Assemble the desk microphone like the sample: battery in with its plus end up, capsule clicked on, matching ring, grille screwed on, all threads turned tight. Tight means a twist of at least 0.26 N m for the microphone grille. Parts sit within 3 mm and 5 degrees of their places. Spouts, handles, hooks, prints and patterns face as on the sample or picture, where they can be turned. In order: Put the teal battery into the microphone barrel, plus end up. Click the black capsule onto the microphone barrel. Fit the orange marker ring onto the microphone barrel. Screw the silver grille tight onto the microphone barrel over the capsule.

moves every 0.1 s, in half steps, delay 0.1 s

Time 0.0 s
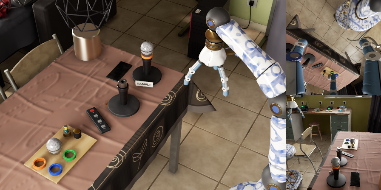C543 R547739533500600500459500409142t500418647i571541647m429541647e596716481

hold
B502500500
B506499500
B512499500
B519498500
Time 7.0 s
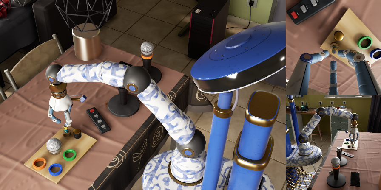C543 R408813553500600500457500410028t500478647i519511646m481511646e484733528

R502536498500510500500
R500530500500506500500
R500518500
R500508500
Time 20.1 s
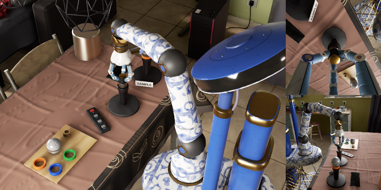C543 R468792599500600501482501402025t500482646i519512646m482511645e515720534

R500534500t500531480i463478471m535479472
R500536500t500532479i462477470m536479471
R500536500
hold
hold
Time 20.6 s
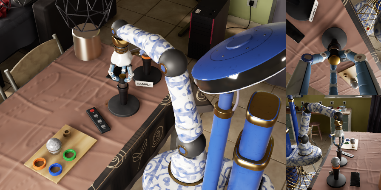C543 R468792599499600501482501402024t500482645i519512645m482510644e515720534

R500526500
R500518500
R500510500
R500502500
R500498500
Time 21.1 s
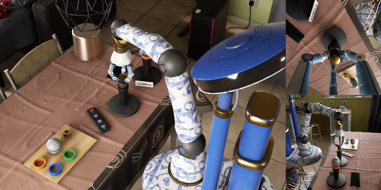C543 R467792599500600501482501402024t500482645i519512645m482510645e515720534

R500494500
Rt500530481i464478472m534480473
Rt500525486i469481479m529483480
Rt500528483i466479475m532481476
Rt500531481i463478471m535480472
Rt500525486i469481479m529483480
R502498500500502502500t500509496i488493495m511494495
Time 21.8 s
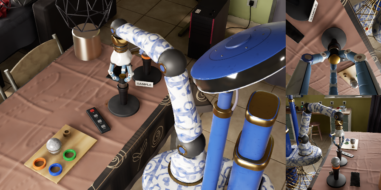C543 R467792599500600500482500402025t500482646i519512646m482510645e515720534

R502500500t500499500i500500501m499500500
Rt500499500i501501500m499500500
Rt500498500i501501500m499501500
R500502500t500498499i502501499m499501499
R500498500t500493500i505502500m496503500
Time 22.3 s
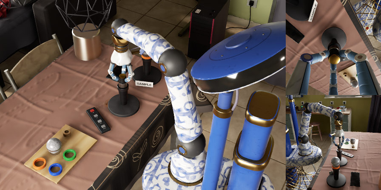C543 R468792599500600500481500402030t500479646i521513646m480512646e516720534

R500484500t500487500i511505500m489506500
R496466494t500483501i514507501m485508501
R474452473500494500500i510505500m489506500
R453448451500488500500t500493500m494504500
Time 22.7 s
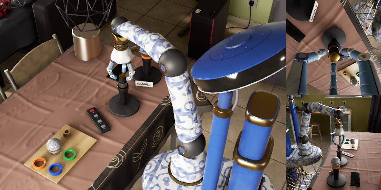C543 R467788599500600500481500402052t500467646i530518646m471517646e516720533

R438464435500484500500t500497500
R430488426500480500500
R426506422498478500500
R425516420498476500500
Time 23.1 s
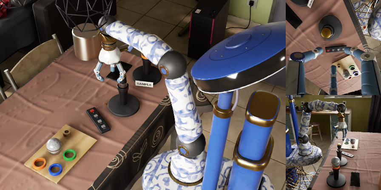C543 R454780585500600501493501400065t500460646i535520646m465520646e515719529

R426522422500474500500
R426526422500472500500e467508486
R428530424498472500500
R428532424498472500500
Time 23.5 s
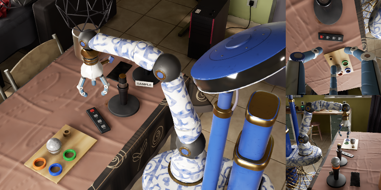C543 R440784570500600501510501400065t500459647i535520646m465521646e509720527

R428534426500472502500
R428536426500472502500
R430536426500472502500
R430536426500472502500
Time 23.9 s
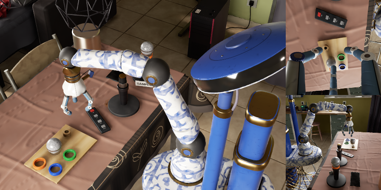C543 R422793551501600500534500406065t500459647i535520646m465521646e499724525

R428536424500472502500
R428538424498472500500
R430538426498474500500
R430536426500476502500
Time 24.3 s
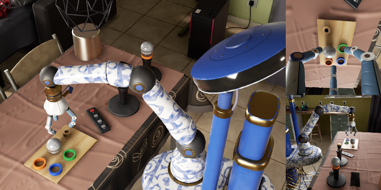C543 R406801534501600500553500415065t500459647i535520646m465521646e486731523

R430534426500478502500
R434532430500482502500
R449524447500488502500
R468514466500492502500
